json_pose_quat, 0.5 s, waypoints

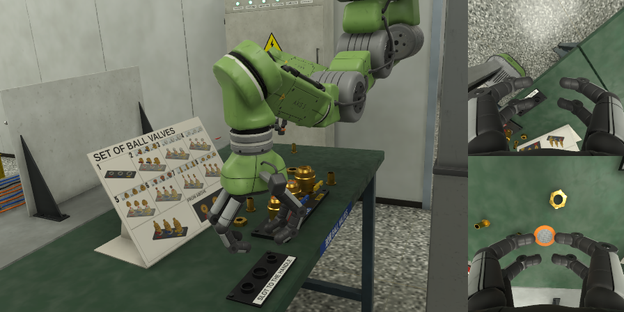R 496 -255 148, 1 -1 -100, -8 100 -1, 26, tips 18 -22 131, 18 20 131, -18 16 130, -18 -15 130. L 134 642 211, 0 0 -100, 67 74 0, 37, tips 19 27 130, 18 -26 131, -18 -26 130, -18 26 131. Base. Camera -139 1168 532, 48 -83 -29, -87 -48 -8
{"right": {"position": [0.496, -0.255, 0.148], "rotation": [0.004, -0.040, 0.999, -0.005], "gripper": 0.026, "thumb": [0.018, -0.022, 0.131], "index": [0.018, 0.020, 0.131], "middle": [-0.018, 0.016, 0.130], "ring": [-0.018, -0.015, 0.130]}, "left": {"position": [0.134, 0.642, 0.211], "rotation": [0.001, 0.360, 0.933, -0.002], "gripper": 0.037, "thumb": [0.019, 0.027, 0.130], "index": [0.018, -0.026, 0.131], "middle": [-0.018, -0.026, 0.130], "ring": [-0.018, 0.026, 0.131]}, "base": [0.000, 0.000, 0.000]}

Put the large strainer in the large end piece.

{"right": {"position": [0.401, -0.126, 0.163], "rotation": [-0.001, -0.041, 0.999, -0.002], "gripper": 0.011, "thumb": [0.018, -0.020, 0.130], "index": [0.018, 0.015, 0.129], "middle": [-0.018, 0.016, 0.129], "ring": [-0.018, -0.015, 0.129]}, "left": {"thumb": [0.019, 0.026, 0.130], "index": [0.018, -0.027, 0.131]}}
